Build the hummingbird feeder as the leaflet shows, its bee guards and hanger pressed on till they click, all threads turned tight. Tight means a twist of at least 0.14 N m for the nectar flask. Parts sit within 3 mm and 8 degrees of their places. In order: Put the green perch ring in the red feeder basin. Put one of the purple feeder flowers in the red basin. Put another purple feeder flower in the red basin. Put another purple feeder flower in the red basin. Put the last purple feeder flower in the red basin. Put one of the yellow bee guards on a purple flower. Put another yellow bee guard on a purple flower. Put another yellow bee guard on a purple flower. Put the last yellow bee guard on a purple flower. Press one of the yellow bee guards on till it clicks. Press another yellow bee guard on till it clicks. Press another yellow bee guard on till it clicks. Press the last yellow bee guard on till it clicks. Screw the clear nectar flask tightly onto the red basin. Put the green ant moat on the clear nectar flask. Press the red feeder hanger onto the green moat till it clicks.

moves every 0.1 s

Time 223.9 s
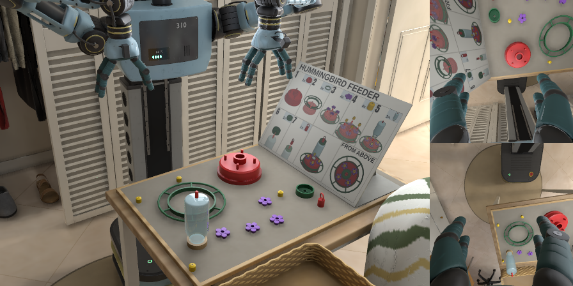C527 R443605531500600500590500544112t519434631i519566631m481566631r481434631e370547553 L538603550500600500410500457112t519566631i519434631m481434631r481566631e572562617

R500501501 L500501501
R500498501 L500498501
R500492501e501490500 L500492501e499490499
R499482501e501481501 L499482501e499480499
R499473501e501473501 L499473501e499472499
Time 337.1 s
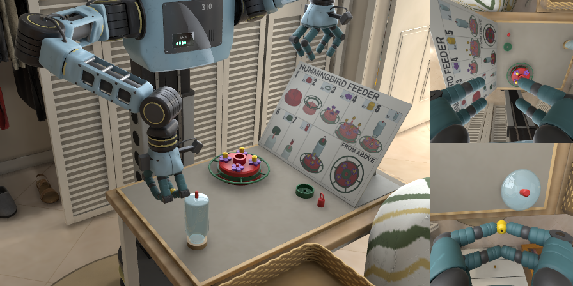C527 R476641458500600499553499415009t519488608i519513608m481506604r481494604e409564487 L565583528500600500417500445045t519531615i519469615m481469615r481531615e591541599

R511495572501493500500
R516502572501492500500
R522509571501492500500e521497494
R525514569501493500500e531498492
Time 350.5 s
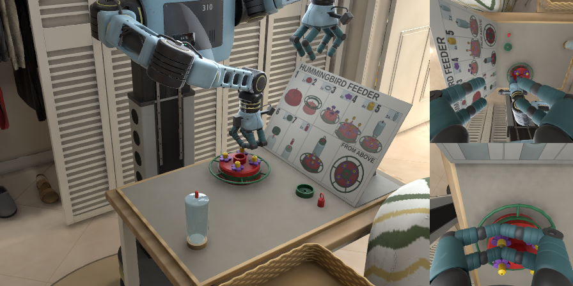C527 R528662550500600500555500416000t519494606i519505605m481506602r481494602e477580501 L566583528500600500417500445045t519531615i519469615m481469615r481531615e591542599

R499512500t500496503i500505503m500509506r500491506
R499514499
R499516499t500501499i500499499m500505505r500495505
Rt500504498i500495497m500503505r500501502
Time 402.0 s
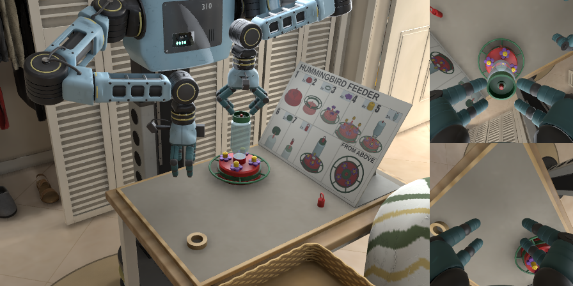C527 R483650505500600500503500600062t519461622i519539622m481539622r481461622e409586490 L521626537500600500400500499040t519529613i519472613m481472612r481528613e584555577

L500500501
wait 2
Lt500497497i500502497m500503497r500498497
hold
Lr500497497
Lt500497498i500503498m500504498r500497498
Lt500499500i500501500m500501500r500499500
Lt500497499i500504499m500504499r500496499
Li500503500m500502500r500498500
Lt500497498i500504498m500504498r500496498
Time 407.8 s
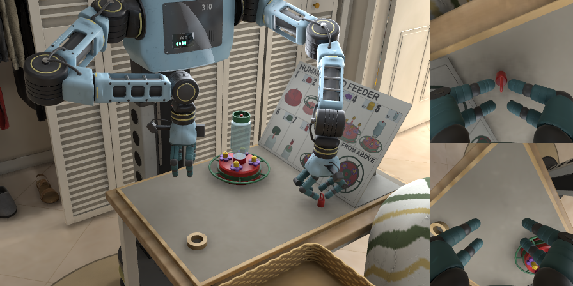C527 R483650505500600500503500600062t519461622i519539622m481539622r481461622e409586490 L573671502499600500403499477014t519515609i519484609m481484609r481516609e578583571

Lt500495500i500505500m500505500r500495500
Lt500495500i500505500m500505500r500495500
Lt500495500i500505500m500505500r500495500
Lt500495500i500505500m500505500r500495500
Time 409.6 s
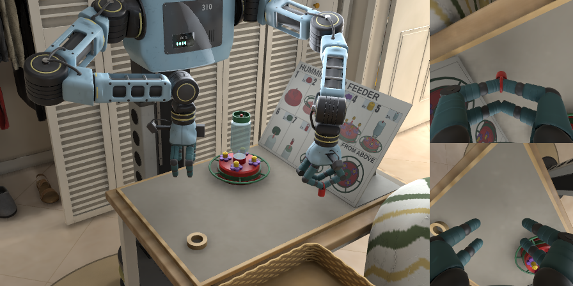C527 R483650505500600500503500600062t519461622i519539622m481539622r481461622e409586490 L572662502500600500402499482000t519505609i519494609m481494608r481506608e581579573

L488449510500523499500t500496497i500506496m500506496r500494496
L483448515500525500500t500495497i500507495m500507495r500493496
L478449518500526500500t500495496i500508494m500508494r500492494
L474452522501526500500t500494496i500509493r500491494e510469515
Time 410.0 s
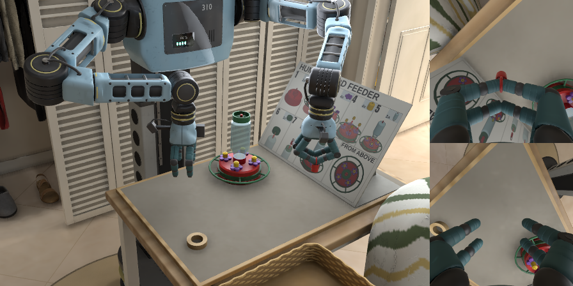C527 R483650505500600500504500600062t519461622i519539622m481539622r481461622e409586490 L567644506500600499401500511000t519505609i519494609m481495608r481506608e586570577

L470456525501526500500t500493495i500510492m500510493r500490493
L466461528501526500500t500493494i500511491m500510492r500490492
L463465530501526500500
L461468532501526500500
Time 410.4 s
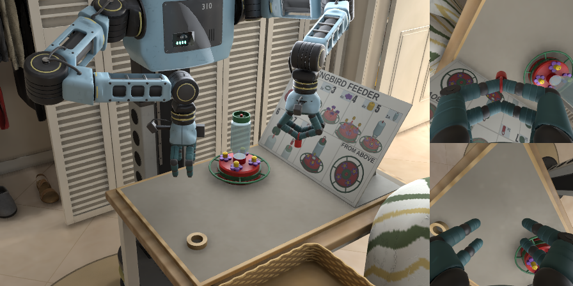C527 R483650505500600500503500600062t519461622i519539622m481539622r481461622e409586490 L558633514501600499406501535000t519505609i519494609m481495608r481505608e589561583

L460471533501526500500
L458475535501526500500
L457479536501526500500
L455483537501526501500
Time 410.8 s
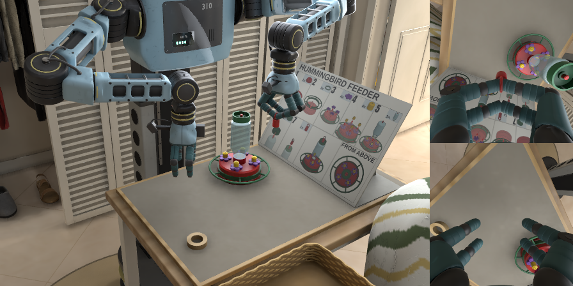C527 R483650505500600500503500600062t519461622i519539622m481539622r481461622e409586490 L546624524501600498420502560000t519505609i519494609m481495608r481505608e590557586

L455487537502526501500e498489500
L457491535502524501500e496488497
L461496532501522500500
L469499525501517500500
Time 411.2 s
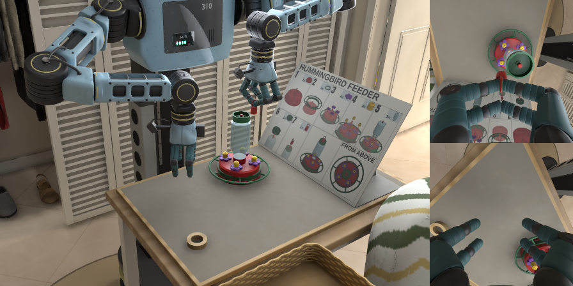C527 R483650505500600500503500600062t519461622i519539622m481539622r481461622e409586490 L532620537501600499441501581000t519505609i519494609m481495608r481505608e589554586

L477501519501513500500
Lt500494496i500509493m500509494r500492494
L493502507t500496497i500506495m500505496r500495496
Lt500497498i500505497m500504497r500496497
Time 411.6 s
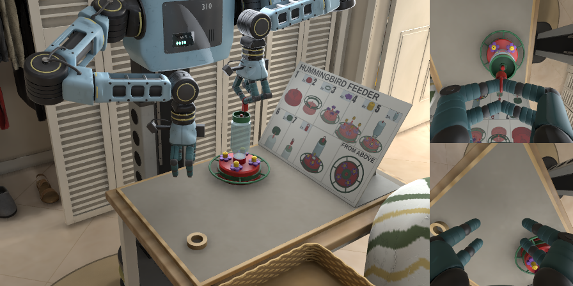C527 R483650505500600500503500600062t519461622i519539622m481539622r481461622e409586490 L528620540501600500448501585000t519505609i519494609m481495608r481505608e588553584

hold
L499501501500500501500
hold
L500501501
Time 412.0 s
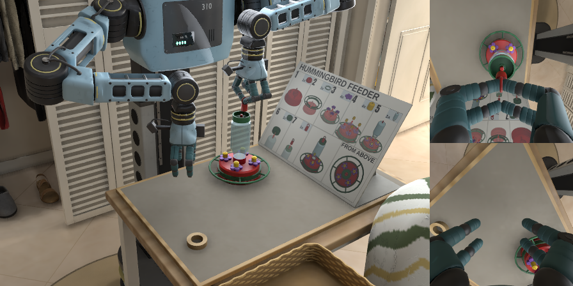C527 R483650505500600500503500600062t519461622i519539622m481539622r481461622e409586490 L527620541500600500448500586000t519505609i519494609m481494609r481506608e588554584

hold
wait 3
L498501500
L497502499
L496503499
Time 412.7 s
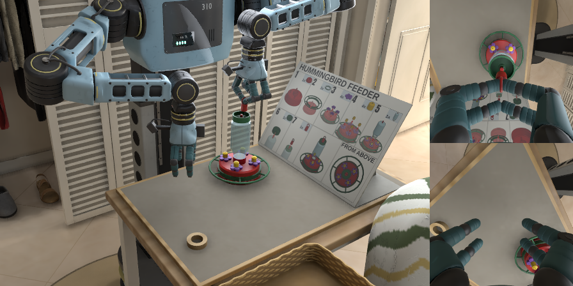C527 R483650505500600500504500600062t519461622i519539622m481539622r481461622e409586490 L527620540500600500448500585000t519505609i519494609m481494609r481506608e588554584

L495505499
L496506499
L497506500
L499506500
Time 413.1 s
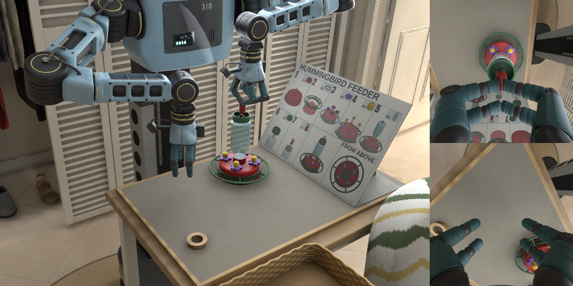C527 R483650505500600500503500600062t519461622i519539622m481539622r481461622e409586490 L526622540500600500448500586000t519505609i519494609m481494609r481506608e588554582

L499505501
L500505501
L500505501
L500506501
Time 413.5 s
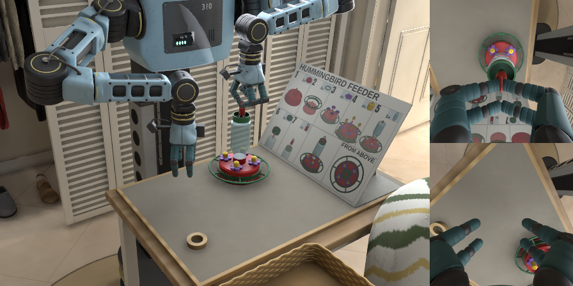C527 R483650505500600500503500600062t519461622i519539622m481539622r481461622e409586490 L526623540500600500448500586000t519505609i519494609m481494609r481506608e587555582

L500506501
L500506502
L500505501
L500504501
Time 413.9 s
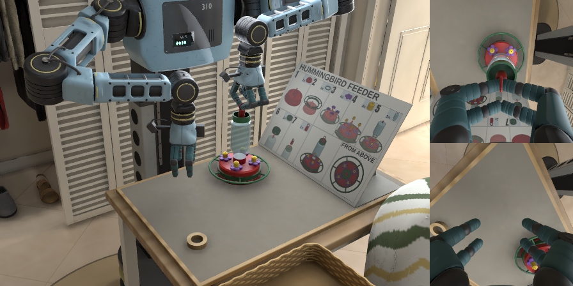C527 R483650505500600500504500600062t519461622i519539622m481539622r481461622e409586490 L526625540500600500448500585000t519505609i519494609m481494609r481506608e588556582

hold
Li500505496m500505496
Lt500496497i500506495m500506495r500494496
Lt500495496i500507494m500508494r500493495
Li500509494r500492494
Lt500494495i500510492m500510492r500490492
L500505501t500493495i500511492
L500508501m500510492
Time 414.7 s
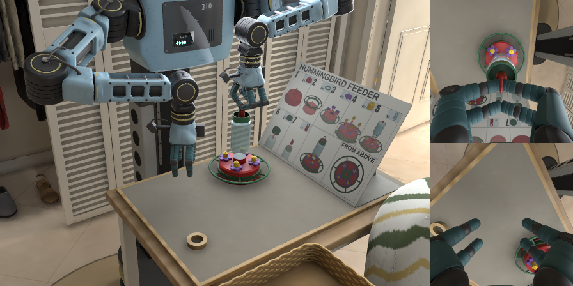C527 R483650505500600500503500600062t519461622i519539622m481539622r481461622e409586490 L525625540500600500448500586000t519505608i519494608m481495608r481505608e588556582

L500510502
L500513502
L500514501
L501515501
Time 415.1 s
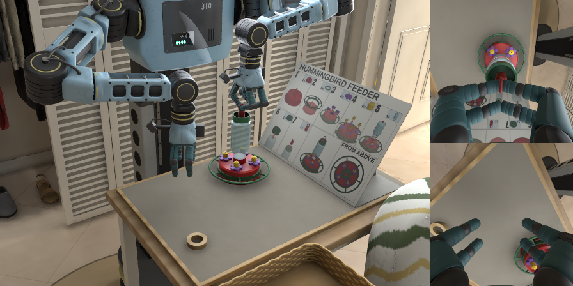C527 R483650505500600500503500600062t519461622i519539622m481539622r481461622e409586490 L525626540499600499448501585000t519505607i519494607m481495608r481505608e588556582

L501514501
L501515501
hold
L501513501
L501510501
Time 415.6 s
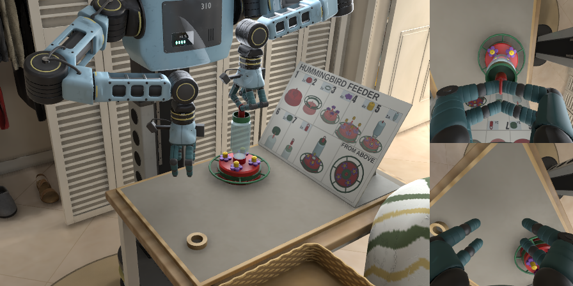C527 R483650505500600500503500600062t519461622i519539622m481539622r481461622e410586490 L525626540499600498448501586000t519505605i519493605m481495608r481505608e588557582

L501507501
L501504501
L501501501
L501500501
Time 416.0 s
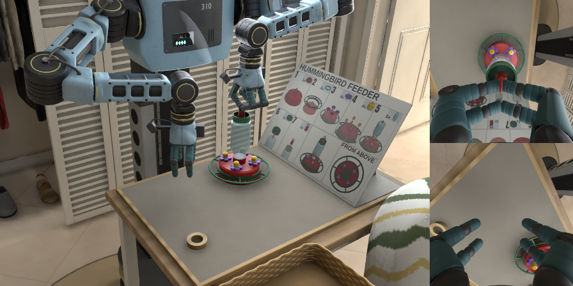C527 R483650505500600500504500600062t519461622i519539622m481539622r481461622e409586490 L525626540499600499448500586000t519505607i519494607m481495608r481505608e588557582

L500500502
hold
L500501502
hold
hold
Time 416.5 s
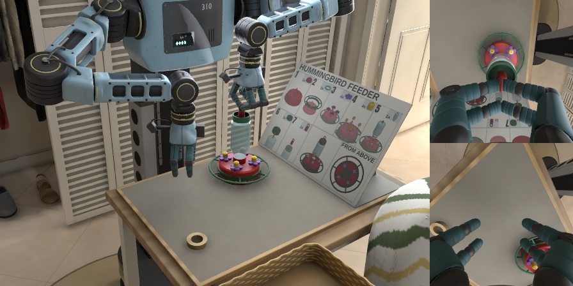C527 R483650505500600500504500600062t519461622i519539622m481539622r481461622e409586490 L525625540500600500448500585000t519505609i519494609m481495608r481505608e588556582

Lt500496497i500506496m500505496r500495496
Lt500500499i500500499m500501500r500501500
Lt500502500i500498500m500498500r500502500
Lt500505500i500495500m500496500r500504500
Lt500512501i500489501m500490500r500509500
Lt500516500i500484500m500488500r500512500
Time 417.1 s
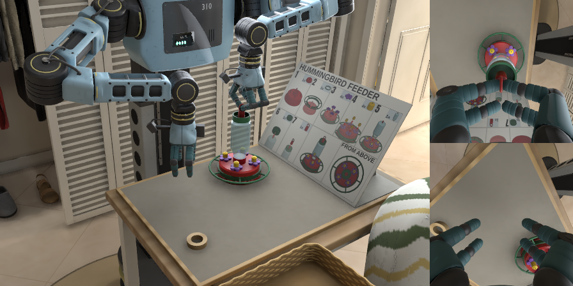C527 R483650505500600500503500600062t519461622i519539622m481539622r481461622e409586490 L526625540500600500448500585004t519510608i519490608m481490609r481510608e588556582

Lt500515500i500484500m500490500
Lt500505500i500492500
Li500499500m500497500
Lt500497500i500503500
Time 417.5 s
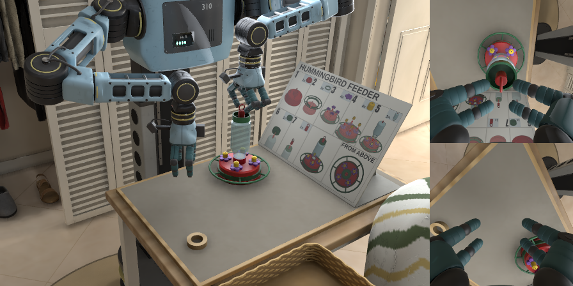C527 R483650505500600500504500600062t519461622i519539622m481539622r481461622e409586490 L526625540500600500448500585029t519522609i519477608m481481609r481519609e588556582

L500501501t500498500
hold
hold
hold
L500489501
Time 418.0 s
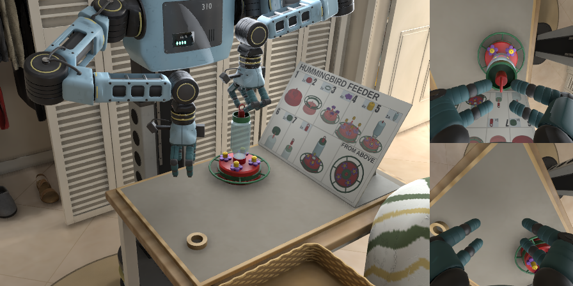C527 R483650505500600500503500600062t519461622i519539622m481539622r481461622e409586490 L526625540500600500448500585024t519520609i519480608m481480609r481520609e588556582

L500475501
L503462503
L507455506
L515450510e506477525
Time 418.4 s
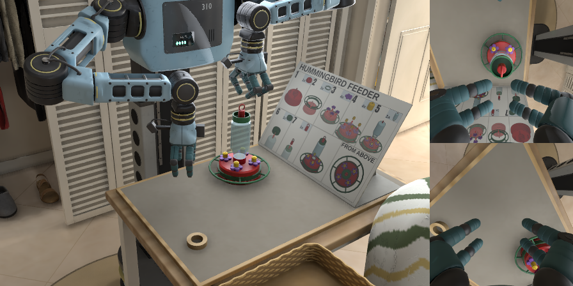C527 R483650505500600500503500600062t519461622i519539622m481539622r481461622e409586490 L527614540500600500448500585024t519520609i519480608m481480609r481520609e588552584

L522448513e508478532
L526453516
L527460517
L524473515
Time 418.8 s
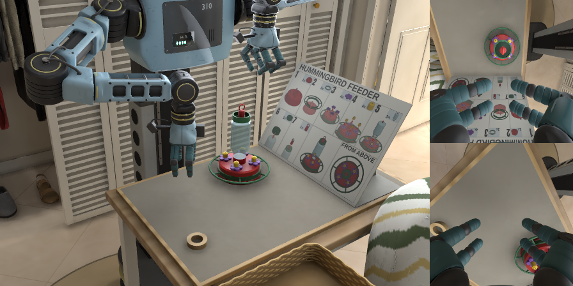C527 R483650505500600500503500600062t519461622i519539622m481539622r481461622e409586490 L535599544500600499448501585024t519520609i519480608m481480609r481520609e591547595

L519483512
L512492507
L506497504
hold
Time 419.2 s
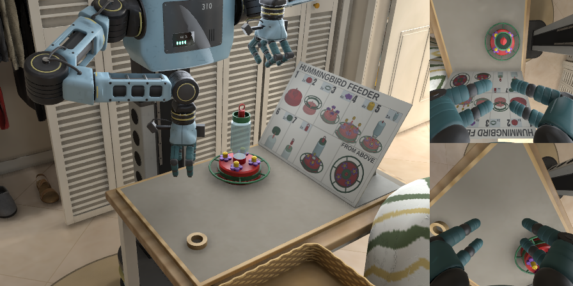C527 R483650505500600500504500600062t519461622i519539622m481539622r481461622e409586490 L539595546500600500448500586024t519520609i519480608m481480609r481520609e593547600

hold
hold
hold
hold
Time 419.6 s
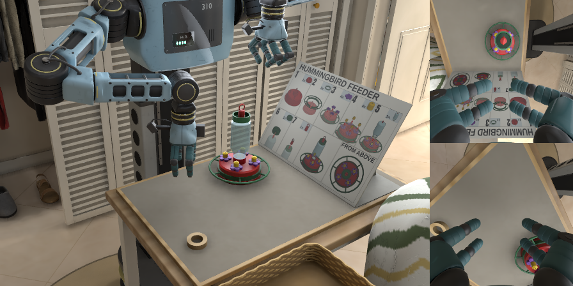C527 R483650505500600500503500600062t519461622i519539622m481539622r481461622e409586490 L539595546500600500448500585024t519520609i519480608m481480609r481520609e593547600

hold
hold
hold
hold
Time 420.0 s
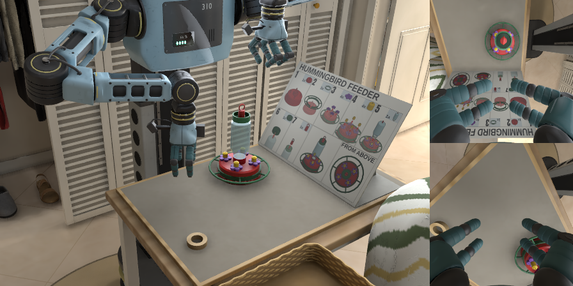C527 R483650505500600500503500600062t519461622i519539622m481539622r481461622e409586490 L539595546500600500448500585024t519520609i519480608m481480609r481520609e593547600

done
